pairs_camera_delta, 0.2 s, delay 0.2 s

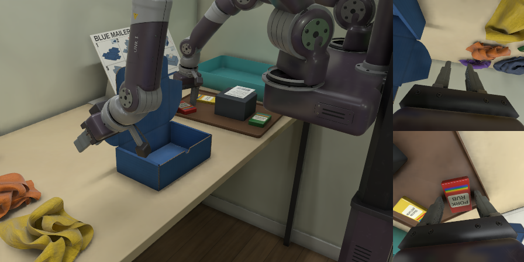R -46 -102 1496, -13 84 52, -80 23 -56, 73. L -242 23 905, -62 40 68, -60 32 -73, 36. Base. Camera 586, 4 -90 -43

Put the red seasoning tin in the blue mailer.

R: position x=+0 y=+8 z=+4 rotation rx=+0.3 ry=-0.2 rz=+0.3 | L: position x=+0 y=+0 z=+0 rotation rx=+0.1 ry=+0.0 rz=+0.0
